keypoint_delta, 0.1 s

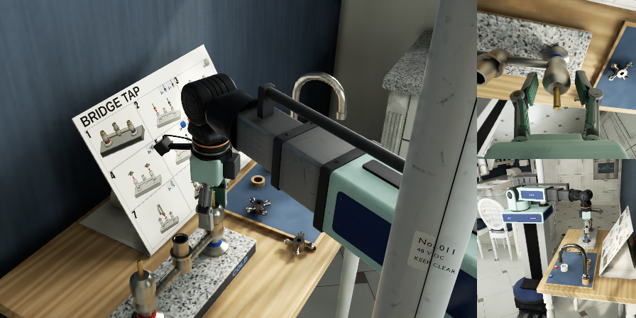R -44 605 742, 0 100 0, 33 0 94, 56. Camera 724, 0 55 83, 100 0 0

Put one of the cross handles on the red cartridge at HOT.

R500498500499500496501500505
